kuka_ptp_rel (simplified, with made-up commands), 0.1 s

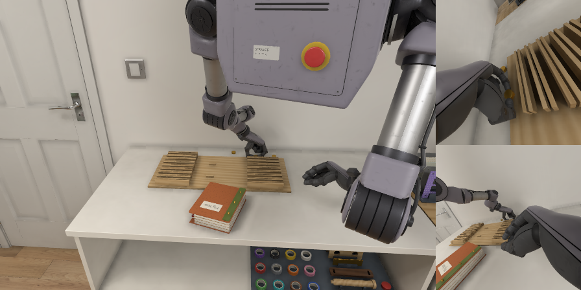R joints -35 -5 117 71 -66 -31, 212 -17 154, -19 83 -53, 92 34 20, 4, tips 15 37 125, 21 57 125, 5 57 125, -12 57 122, -30 58 110. L joints 18 10 57 45 -56 -68, 507 283 5, 0 1 -100, -67 74 0, 7, tips 15 -29 108, 22 -60 109, 5 -44 72, -11 -40 64, -27 -38 57. Torso joints 713. Base. Camera -604 -160 690, 77 45 -46, 50 -87 -2

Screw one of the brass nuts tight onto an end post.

L: PTP_REL {A1 -0.58, A2 0.16, A3 1.56, A4 -0.44, A5 -0.46, A6 1.34}
L: GRIP(0.0)
L: SET_middle({middle_x 0.0, middle_y 0.0, middle_z -1.0})
L: SET_ring({ring_x 0.0, ring_y 0.0, ring_z -1.0})
